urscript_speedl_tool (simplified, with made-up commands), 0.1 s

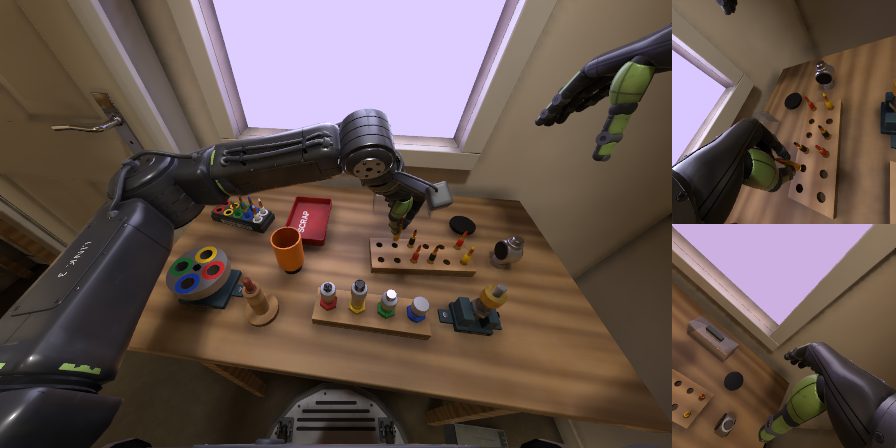R 358 149 337, 0 100 0, 0 0 100, 96, tips 15 -12 123, 21 106 124, 4 106 125, -13 107 122, -28 104 102. L 129 327 312, 0 100 -1, -80 -1 -61, 1, tips 15 -34 125, 16 -57 126, 6 -44 70, -10 -40 62, -22 -39 56. Camera 413, 0 72 70, 100 0 0

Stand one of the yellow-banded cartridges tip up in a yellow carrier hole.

right: speedl(in_tool([0.000, 0.000, 0.000, 0.00, 0.00, 0.00]), a=5)
right: rq_move(0)
right: set_thumb([0.000, 0.000, 0.000])
right: set_index([0.000, 0.000, 0.000])
right: set_middle([0.000, 0.000, 0.000])
right: set_ring([0.000, 0.000, 0.000])
right: set_little([0.000, 0.000, 0.000])
left: speedl(in_tool([-0.065, 0.039, -0.098, 0.00, 0.00, 0.00]), a=5)
left: rq_move(255)
left: set_thumb([0.000, 0.000, 0.000])
left: set_index([0.000, 0.000, 0.000])
left: set_middle([0.000, 0.000, 0.000])
left: set_ring([0.000, 0.000, 0.000])
left: set_little([0.000, 0.000, 0.000])
